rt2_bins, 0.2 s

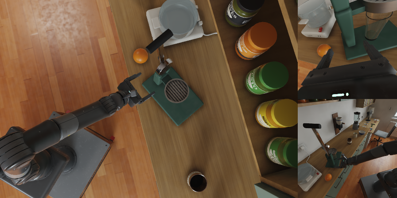R 644 -282 96, 79 -36 -50, -41 -91 2, 96. Camera 482 -384 1383, 9 4 -100, 50 -86 1

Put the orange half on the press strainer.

0 146 161 124 135 144 142 31
